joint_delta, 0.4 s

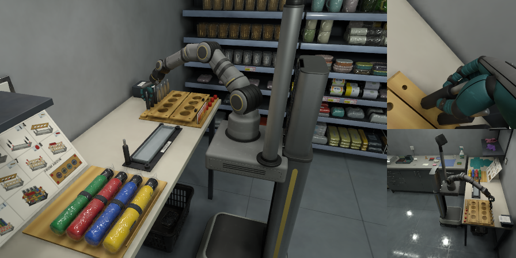R joints 35 50 13 69 15 29 -40, 621 -216 942, 0 0 -100, 100 0 0, 15, tips 13 25 104, 19 54 105, 3 52 104. Torso joints 580. Base. Camera -43 964 1524, 28 -82 -51, -95 -31 -2

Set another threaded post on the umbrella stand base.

R555407594604518546373485t502520493i498484494m501496498
